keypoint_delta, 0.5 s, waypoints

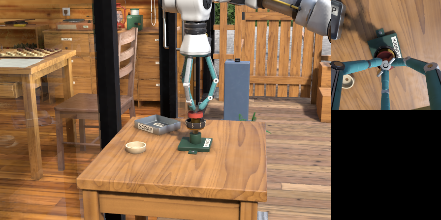R 79 355 1296, 0 100 0, 54 0 -84, 15, tips 0 -15 199, 11 9 199, -12 5 199. Camera 1296, 0 27 96, 100 2 0

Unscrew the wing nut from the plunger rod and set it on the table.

R501497499497500469500500532t500513496i488489494m513494495
